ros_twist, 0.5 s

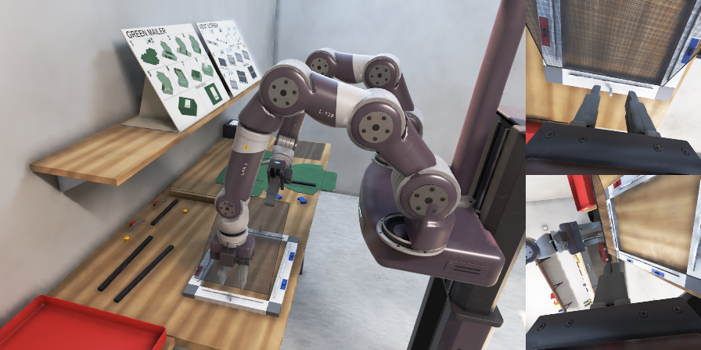R 398 -52 162, 0 86 -50, 1 -50 -86, 0. L 429 195 72, -1 0 -100, -100 -1 1, 40. Base. Camera 220 820 681, 20 -88 -44, -97 -25 4

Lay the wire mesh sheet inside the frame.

right_twist: {linear: {x: -0.013, y: 0.010, z: -0.018}, angular: {x: 0.01, y: 0.02, z: 0.02}}
right_gripper: {position: 0.000}
left_twist: {linear: {x: 0.000, y: 0.000, z: 0.000}, angular: {x: 0.00, y: 0.00, z: 0.00}}
left_gripper: {position: 0.040}
cmd_vel: {linear: {x: 0.000, y: 0.000}, angular: {z: 0.000}}
